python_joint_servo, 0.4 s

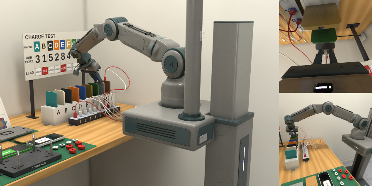R joints 7 66 -7 50 -38 61 -84, 750 -265 172, 2 -65 -76, 100 4 0, 21. Torso joints 588. Base. Camera -658 1197 503, 59 -78 -20, -79 -61 0
arm.servo_j([0.124, 1.153, -0.123, 0.866, -0.671, 1.071, -1.462])
arm.gripper.move(0.021)
torso.move(0.588)
base.move(0.000, 0.000, 0.000)

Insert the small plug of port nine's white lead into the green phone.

arm.servo_j([0.070, 0.980, -0.166, 1.078, -0.660, 0.996, -1.241])
